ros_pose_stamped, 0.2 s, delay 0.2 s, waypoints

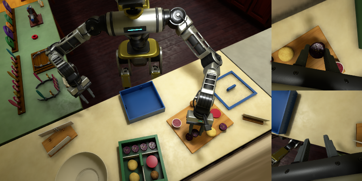R 388 -276 157, 22 26 -94, 77 -64 0, 36. L 584 270 100, 34 -7 -94, -22 -98 -1, 37. Base. Camera 854 44 940, -54 -7 -84, 1 100 -9
right_pose: {position: {x: 0.3885, y: -0.2758, z: 0.1571}, orientation: {x: -0.892, y: -0.418, z: -0.158, w: 0.074}}
right_gripper: {position: 0.0361}
left_pose: {position: {x: 0.5838, y: 0.2704, z: 0.1001}, orientation: {x: 0.978, y: -0.110, z: 0.177, w: 0.016}}
left_gripper: {position: 0.0367}
base: {forward: 0.0000, left: 0.0000, turn_left: 0.000}

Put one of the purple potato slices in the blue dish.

right_pose: {position: {x: 0.3888, y: -0.2764, z: 0.1575}, orientation: {x: -0.891, y: -0.418, z: -0.159, w: 0.075}}
left_pose: {position: {x: 0.5076, y: 0.2070, z: 0.1030}, orientation: {x: 0.949, y: -0.262, z: 0.170, w: 0.046}}
left_gripper: {position: 0.0329}
base: {forward: -0.0006, left: 0.0000, turn_left: 0.000}
